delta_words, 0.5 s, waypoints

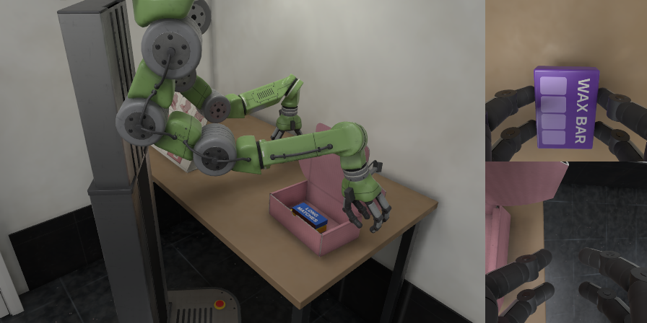R 331 619 792, 35 94 -2, 61 -24 -75, 24, tips 18 -20 147, 18 20 146, -18 20 147, -18 -20 147. L 176 685 1334, 1 100 1, 97 -1 24, 51, tips 18 33 147, 18 -34 147, -18 -34 146, -18 33 146. Base. Camera 1541, 0 49 87, 100 0 0

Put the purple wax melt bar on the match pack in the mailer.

R right 0 close 1t500500501i500500501m500500500r500500500 L left 20 up 21 near 109 tipnear 1 ccw 5 close 15t500491498i500514497m500514497r500487497 B500500500
